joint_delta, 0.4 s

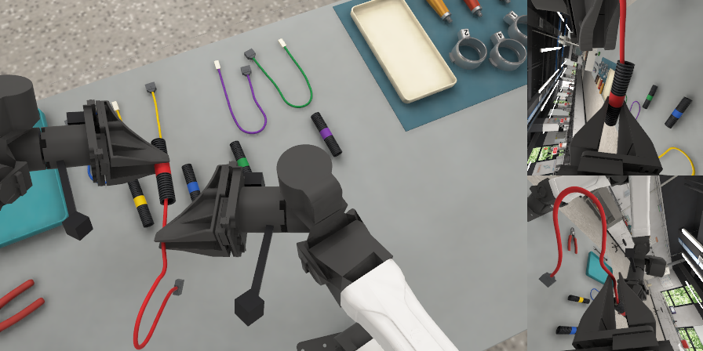R joints 19 -30 138 -2 34 95, 262 -56 279, 25 96 -16, 35 7 93, 13. L joints 28 16 95 12 35 70, 384 -53 232, 5 -94 -33, -17 32 -93, 20. Camera 154 -147 760, 32 -8 -94, -22 -98 1

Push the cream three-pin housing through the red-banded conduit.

R510494509500501502500 L500500500500500500495
